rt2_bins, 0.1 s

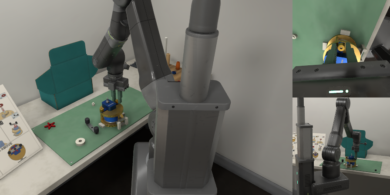R 414 223 89, 0 0 -100, -43 -90 0, 21. Base. Camera -548 95 703, 85 -1 -53, 0 -100 2

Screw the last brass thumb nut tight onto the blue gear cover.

0 127 128 128 128 126 136 238 128 128 128
